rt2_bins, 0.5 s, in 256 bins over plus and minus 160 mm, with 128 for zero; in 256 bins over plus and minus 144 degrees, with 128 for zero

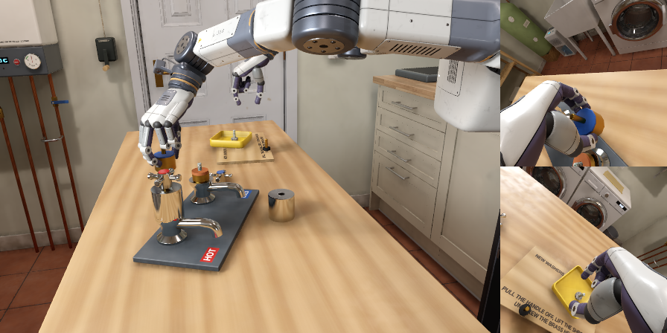R 611 -207 152, 0 0 -100, 96 29 0, 25, tips 15 19 125, 15 74 125, 7 44 74, -10 41 66, -22 39 59. L 719 196 114, -1 0 -100, -48 -88 1, 35, tips 15 -21 124, 24 -71 125, 6 -71 125, -10 -43 56, -22 -41 51. Base. Camera 412 912 368, 17 -92 -35, -99 -16 -4

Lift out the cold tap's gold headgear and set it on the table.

0 128 128 128 128 128 128 188 128 128 128 128 128 128 128 128 128 128 128 128 128 128 128 159 135 79 128 128 83 201 128 128 128 128 128 128 128 128 128 128 128 128 128 128 128 128 128 128
